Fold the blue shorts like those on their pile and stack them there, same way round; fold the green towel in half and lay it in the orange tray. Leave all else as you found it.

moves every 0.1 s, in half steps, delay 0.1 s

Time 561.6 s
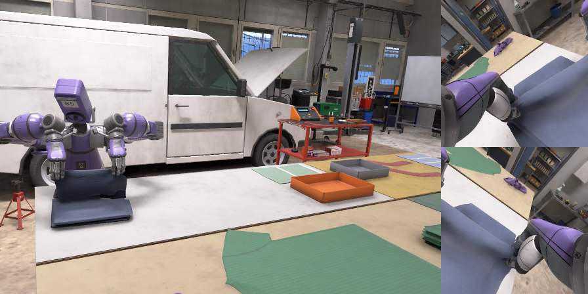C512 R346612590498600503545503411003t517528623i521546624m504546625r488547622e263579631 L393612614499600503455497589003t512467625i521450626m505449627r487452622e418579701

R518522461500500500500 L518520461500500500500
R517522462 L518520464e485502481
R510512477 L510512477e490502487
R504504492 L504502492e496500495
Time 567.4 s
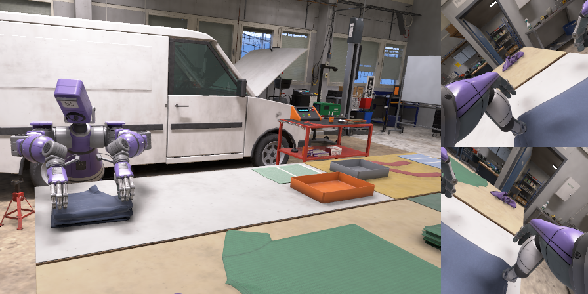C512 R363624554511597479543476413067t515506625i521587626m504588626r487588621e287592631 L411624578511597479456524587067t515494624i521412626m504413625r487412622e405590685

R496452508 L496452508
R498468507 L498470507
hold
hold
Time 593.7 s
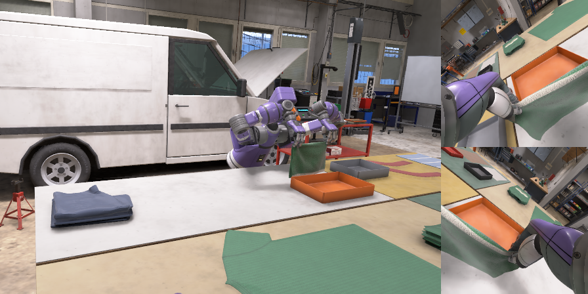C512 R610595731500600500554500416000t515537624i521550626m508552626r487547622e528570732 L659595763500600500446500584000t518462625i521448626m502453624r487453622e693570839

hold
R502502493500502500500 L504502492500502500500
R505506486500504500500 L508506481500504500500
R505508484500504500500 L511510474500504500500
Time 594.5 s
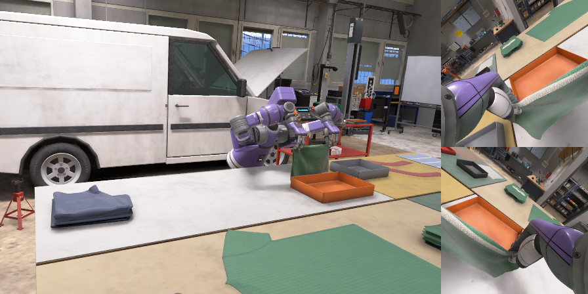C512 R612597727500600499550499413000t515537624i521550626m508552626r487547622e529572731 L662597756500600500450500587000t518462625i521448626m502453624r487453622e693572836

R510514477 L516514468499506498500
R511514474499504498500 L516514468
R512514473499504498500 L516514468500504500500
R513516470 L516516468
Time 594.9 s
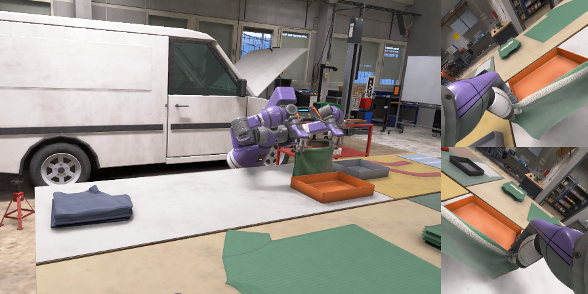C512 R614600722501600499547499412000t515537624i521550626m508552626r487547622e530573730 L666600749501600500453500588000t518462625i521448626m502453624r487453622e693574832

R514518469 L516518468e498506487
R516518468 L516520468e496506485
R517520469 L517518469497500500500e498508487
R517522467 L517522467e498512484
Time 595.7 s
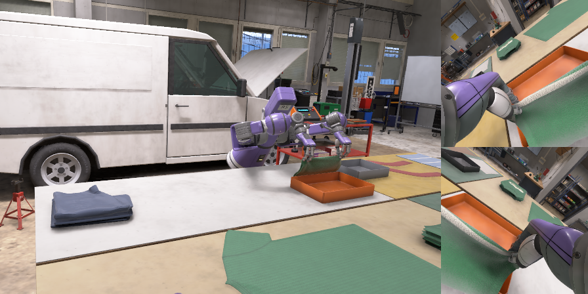C512 R621609708500600499547499412000t515537624i521550626m508552626r487547622e535578728 L673609735500600499454501589000t518462625i521448626m502453624r487453622e692579825

R516524465 L517526467e494514479
R517526467499500498500 L517526467e494510482
R517528467 L517528467499500498500
R517526467 L519526465
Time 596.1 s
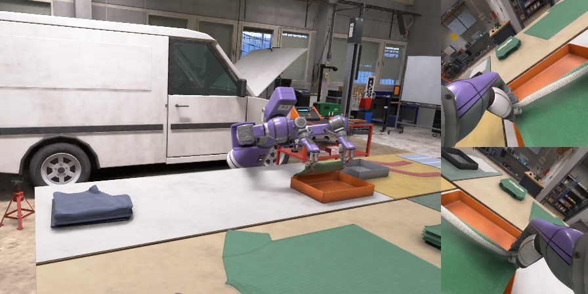C512 R625614701501600499547499412000t515537624i521550626m508552626r487547622e538581727 L677614728500600499454501589000t518462625i521448626m502453624r487453622e690581821

R517528467 L517526467
R516526465497502500500 L516528468
R516528468e516510498 L516528468497500500500
R515528471499500498500e514508499 L517528469
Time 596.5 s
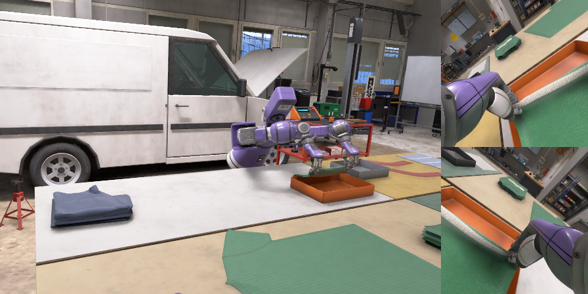C512 R628620694501600498546498411000t515537624i521550626m508552626r487547622e542584726 L680620721501600499454501589000t518462625i521448626m502453624r487453622e689584816

R515528471 L517528469
R515528471 L514528472
R512528473 L513528475
R508518484 L508518484
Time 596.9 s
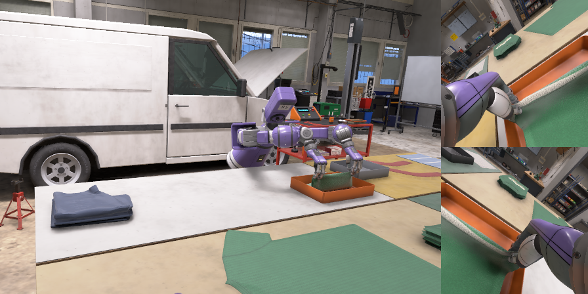C512 R632626688501600498546498411000t515537624i521550626m508552626r487547622e545587726 L683626715501600498454502589000t518462625i521448626m502453624r487453622e687588812

L504506495
hold
hold
L500500500
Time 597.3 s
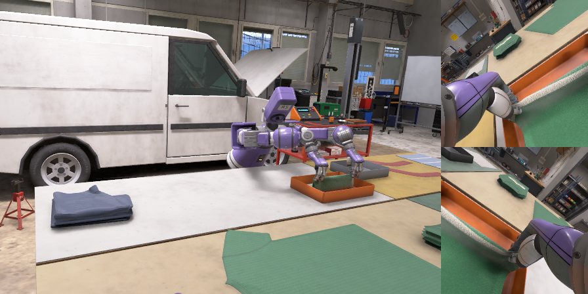C512 R632627686501600498546498411000t515537624i521550626m508552626r487547622e547588726 L684627714501600498454502589000t518462625i521448626m502453624r487453622e686589810

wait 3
R504512489 L506512491
R510524480 L510524480
R512532476 L513530475
R510528477 L513528478499500498500
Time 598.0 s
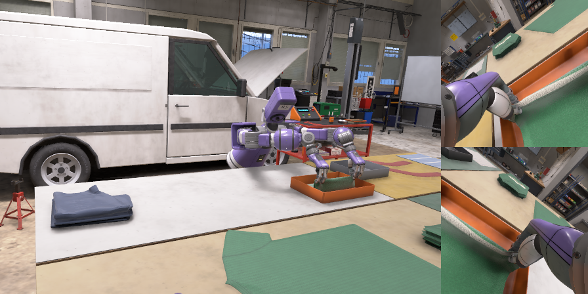C512 R634630684501600498546498411000t515537624i521550626m508552626r487547622e548589726 L686630711501600498454502589000t518462625i521448626m502453624r487453622e685590809

R510528480497500500500 L510528480
R511526482 L509526483
R509528483 L509528483
R508524484 L508526484e490504490
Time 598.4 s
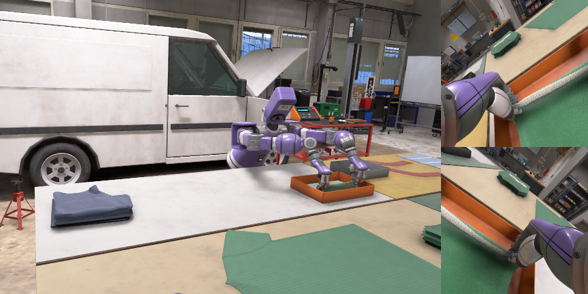C512 R636636679501600497546497411000t515537624i521550626m508552626r487547622e551593726 L688636707502600498454503589000t518462625i521448626m502453624r487453622e683594805

R508524487 L508524487e490506487
R506522488 L506520488
R504520489 L507520490
R504518492 L506518491
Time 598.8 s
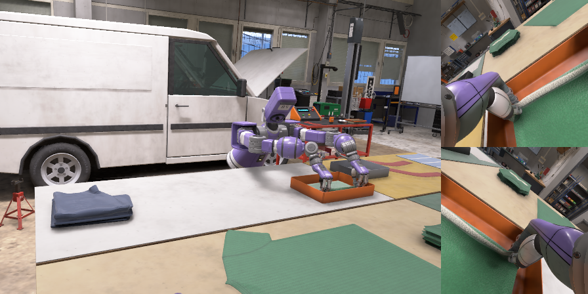C512 R637641677502600497546497411000t515537624i521550626m508552626r487547622e554595726 L689641704502600498454503589000t518462625i521448626m502453624r487453622e680596803

R504512495
L500504497
hold
L500502500
Rt506541477 Lt503457475
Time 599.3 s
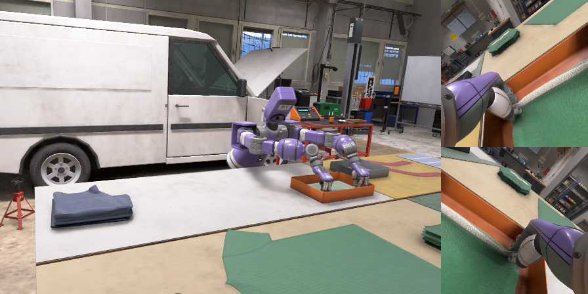C512 R638643676502600497546497411000t515537624i521550626m508552626r487547622e555597726 L690643703502600497454503589000t518462625i521448626m502453624r487453622e679597801

R500500500499500498500t504531485i498484492m497492494r500505501 L502500499497500500500t501469484i498519491m502502497r500494500
R500498497t502507496i500503498m498504498r500511500 L502500499496500498500t498493496i499500498m501488501r500489500
R500498497496500498500t500490500i499516500m498513499r500520500 L502500499496500498500t497511499i500486499m501481501r500482500
R502498499496500498500t500486501i499519501m499516500r500515500 Lt497515500i500482500m501483501r500487500
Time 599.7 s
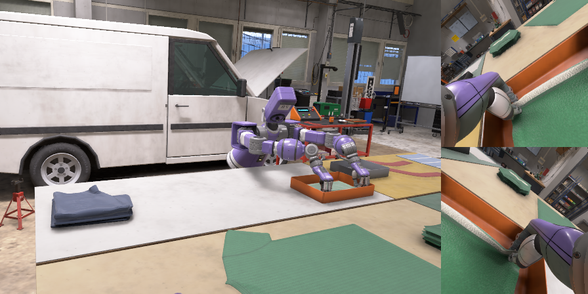C512 R638643675502600496546495412002t515538623i522554625m505555625r487554622e554597726 L690643703503600496454505588001t517461624i521444626m503447624r487446622e680597802

R502498499496500498500t500483501i499517499m499515500r501509499 L500498497497500500500t497517501i500484499m501486501r500491500
Rt500492500i500507499m499506500r500505500 L500496497496500498500t499508501i500494500m500493501r500493500
R502498499496500498500t500499500i500500499m500502500e497492500 L500496497496500498500t500502500i500501499
R502496499496500498500m500500501r500503500 L502496499496500498500t501499500
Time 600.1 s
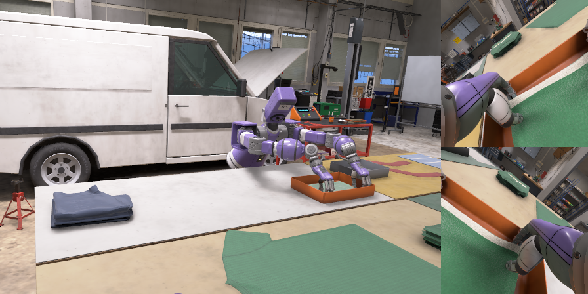C512 R638643675504600493546492412033t515523624i521571625m504570625r488568622e554597726 L690643702504600493454508588033t514477624i521429625m504430625r487432622e680597803

R500496497496500498500m500499501 L502496499496500498500m500501500
R500498497m500499500 L502496499t500499500
R500498497497500500500 L500496497496500498500
R502494499496500498500 L500494497
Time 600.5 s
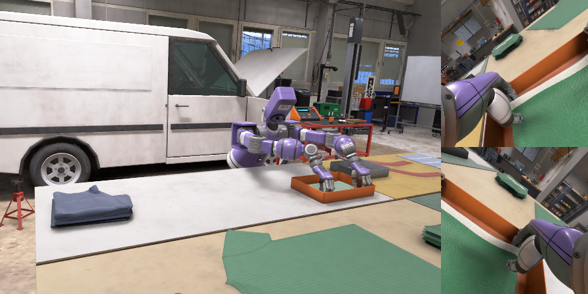C512 R639642674505599491546490412030t515525624i521569625m504569625r488570621e553596726 L691642702505599491454510588030t515476624i521431625m504431625r487430622e681597803

R502488499 L502490499
R500480497 L500482497499500498500
R500472497 L500474497
R500466497 L500466497
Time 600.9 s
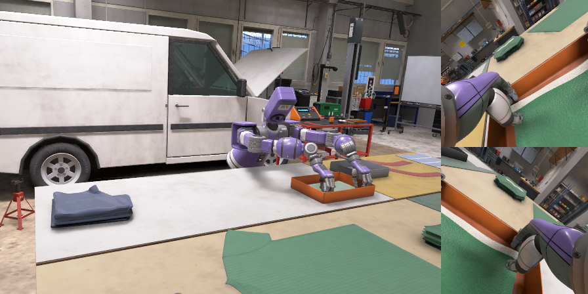C512 R639639674506599489546488412030t515525624i521569625m504569625r488570621e553595726 L691639701506599489454512588030t515475624i521431625m504431625r487430622e681597804

R502460499 L502458499
R500456503 L500454503
R498450507 L498450507e501472504
R496452508 L496452508e501472504
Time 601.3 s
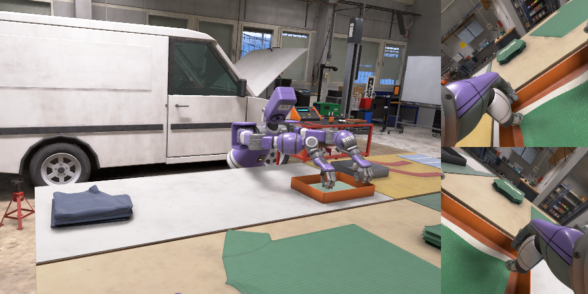C512 R639630674506599489546488412030t515525624i521569625m504569625r488570621e553592726 L691630701506599489454512588030t515475624i521431625m504431625r487430622e681593803

R496468505 L498468507e501480504
hold
hold
hold
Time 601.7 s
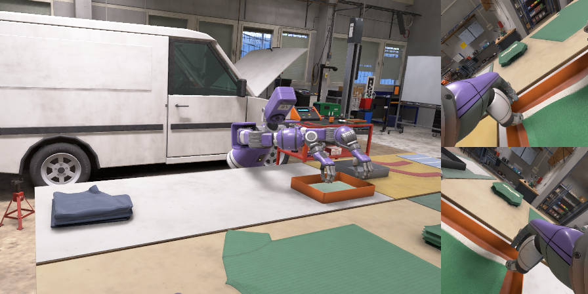C512 R638625675506599489546488412030t515525624i521569625m504569625r488570621e553589727 L690625702506599489454512588030t515475624i521431625m504431625r487430622e681589804

R493492510501500502500t500497500i500503500m500503500r500503500 L496490511501500502500t500503500i500497500m500497500r500497500
R485482519504498502500t500491500i500509500m500509500r500509500 L491480524504498502500t500509500i500491500m500491500r500491500
R479472526t500486500i500514500m500514500r500514500 L489472536504498502500t500514500i500486500m500486500r500487500
R475468529503498500500t500483500i500517500m500517500r500515500 L489470541t500517500i500483500m500483500r500483500
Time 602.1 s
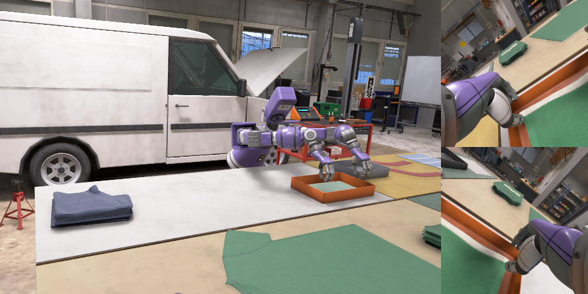C512 R636622677505599491547490412040t515520624i521575625m504575625r488575622e551588726 L689622706505599491453511588040t515480624i521425625m504425625r487425622e682588806

R473464533t500482500i500517500m500518500r500517500 L490466546504500502500t500518500i500482500m500482500r500483500
R472462536504500502500t500481500i500517500m500518500r500516500 L489462548t500519500i500483500m500482500r500483499
R471460537t500482499i500514500m500518500r500519500e471474505 L486460551t500518499i500484499m500482500r500485500
R467462540504498502500t500488498i500509500r500513500e466470505 L484460555502498503500e517474539
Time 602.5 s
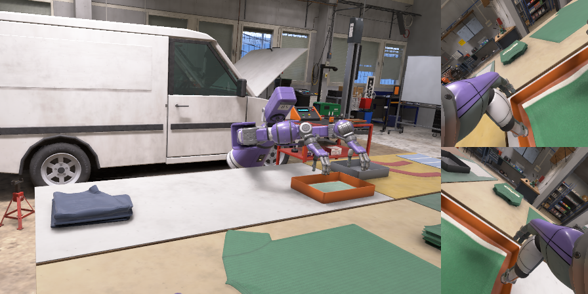C512 R631615685505600492547491412086t515496625i521597625m504597625r488596622e545585726 L687615715504600492453509588086t515503625i521403625m504403626r487403622e686585813

R466460541i500506499 L484462558i500494499r500493500
R466460544 L484460558504498502500r500496500
R467466545502498503500 L485466559t500501500
R464468545 L483466561504500502500
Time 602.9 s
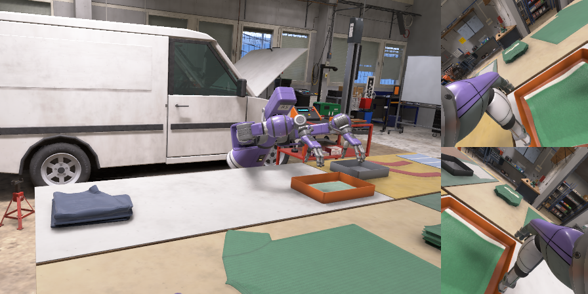C512 R623607694504600493548492413096t515488623i521605624m504606625r488607622e537580728 L683607727503600494451507587096t515512623i521394624m504394626r487394622e690580821

R462470546504500502500 L483470563
R464476545504500502500 L482478562504500502500e511484542
R466488544504498502500 L483486561504498502500
R466496544 L484496558
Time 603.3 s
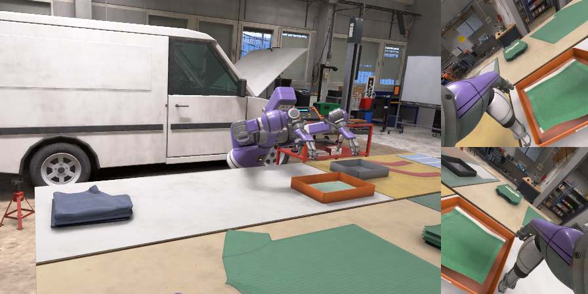C512 R615601703503600495549495413096t515488623i521606624m504606625r488607622e530577729 L679601741502600496451505587096t515512623i521394624m504394626r487393622e693577830

R466500541504498502500e466496508 L485500557
R467500540 L485500557504500502500
R469500539 L486500554
R471500537502500503500 L486500548504498502500
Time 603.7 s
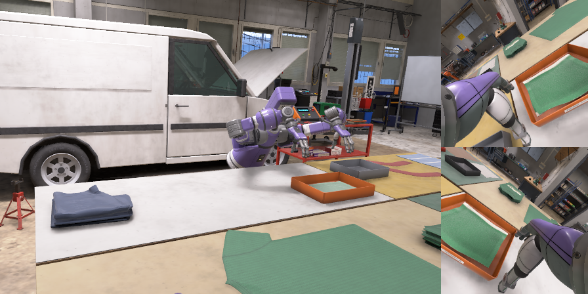C512 R608601712502600497550496413096t515488623i521606624m504606625r488607622e523577731 L676601753502600497451503587096t515512623i521394624m504394626r487393622e696577839

R473500533 L487500545
R476500531504498502500 L489500541
R479500529 L491500537504500502500
R481500522 L492500529
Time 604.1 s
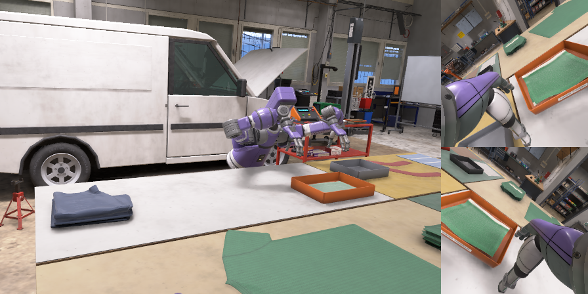C512 R602601720501600499551499414096t515488623i521606624m504606625r488607622e518577732 L673601763501600499450501586096t515512623i521394624m504394626r487393622e697578847

R488500511501500502500 L496500518e498494511
L498500507
hold
hold
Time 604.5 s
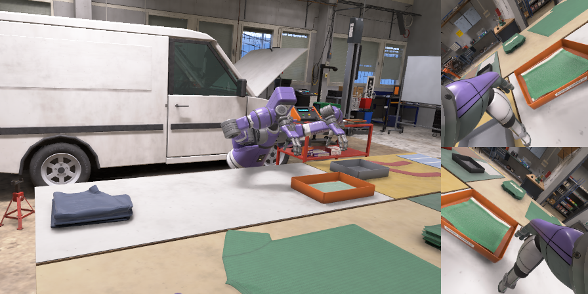C512 R600601721500600499551499414096t515488623i521606624m504606625r488607622e517577732 L672601766500600500450500586096t515512623i521394624m504394626r487393622e697577848

hold
L500500500500498500500
hold
hold
hold
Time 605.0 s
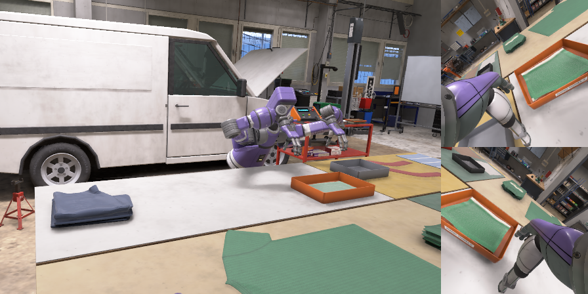C512 R601601721500600499551499414096t515488623i521606624m504606625r488607622e517577732 L672601766500600500449500586096t515512623i521394624m504394626r487393622e697577848

hold
hold
hold
hold
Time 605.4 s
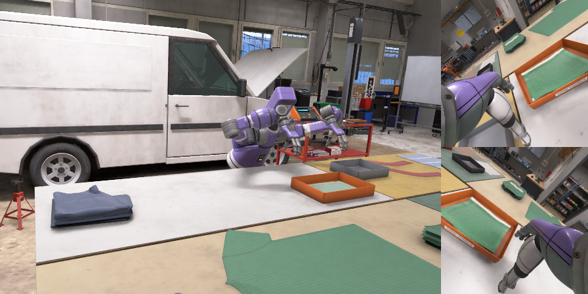C512 R601601721500600499551499414096t515488623i521606624m504606625r488607622e517577732 L672601766500600500449500586096t515512623i521394624m504394626r487393622e697577848

hold
hold
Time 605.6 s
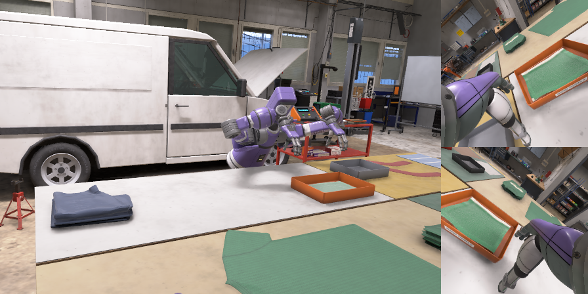C512 R601601721500600499551499414096t515488623i521606624m504606625r488607622e517577732 L672601766500600500449500586096t515512623i521394624m504394626r487393622e697577848

hold
hold
hold
hold
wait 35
done
